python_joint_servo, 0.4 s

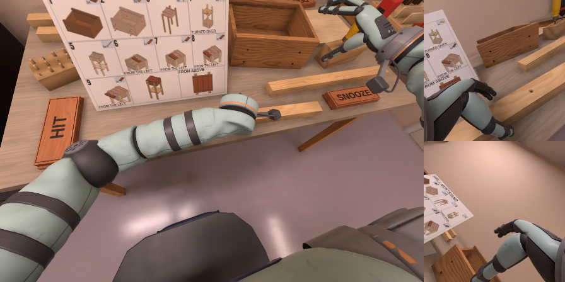R joints -6 64 47 128 88 -43 16, 497 -408 970, 68 18 -71, 68 18 71, 81, tips 13 -10 103, 18 89 104, 3 90 105. L joints 81 -2 -63 85 48 -95 124, 464 -252 757, -4 -42 -91, -100 10 0, 63, tips 13 -2 104, 18 -77 105, 4 -77 105. Torso joints 108. Base. Head -19 47. Camera 227 -28 1182, 37 -22 -90, -31 -95 10
right.servo_j([-0.111, 1.110, 0.817, 2.234, 1.527, -0.759, 0.287])
right.gripper.move(0.081)
right.move_thumb(0.013, -0.010, 0.103)
right.move_index(0.018, 0.089, 0.104)
right.move_middle(0.003, 0.090, 0.105)
left.servo_j([1.418, -0.028, -1.100, 1.487, 0.842, -1.666, 2.172])
left.gripper.move(0.063)
left.move_thumb(0.013, -0.002, 0.104)
left.move_index(0.018, -0.077, 0.105)
left.move_middle(0.004, -0.077, 0.105)
torso.move(0.108)
base.move(0.000, 0.000, 0.000)
head.move(-0.329, 0.829)

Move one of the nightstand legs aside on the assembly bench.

left.servo_j([1.464, -0.029, -1.196, 1.425, 0.832, -1.564, 2.217])
left.move_thumb(0.013, -0.001, 0.104)
left.move_index(0.018, -0.078, 0.105)
